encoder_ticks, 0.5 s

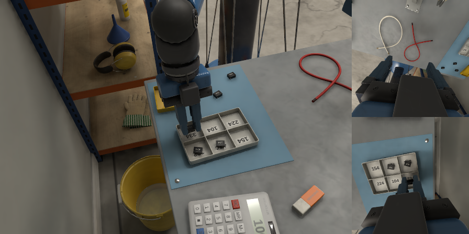R joints 32 28 64 7 -80 -29, 576 -500 36, 24 -2 -97, -6 -100 0, 17. L joints -34 40 74 0 -114 34, 554 -98 197, 0 0 -100, 0 -100 0, 94. Torso joints 766. Camera 953 -629 528, -63 17 -76, 34 94 -8
2417,2372,2776,2125,1134,1713,17,1667,2507,2886,2048,751,2430,94,766

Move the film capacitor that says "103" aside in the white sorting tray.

2417,2375,2736,2125,1170,1710,32,1667,2507,2886,2048,751,2430,94,766
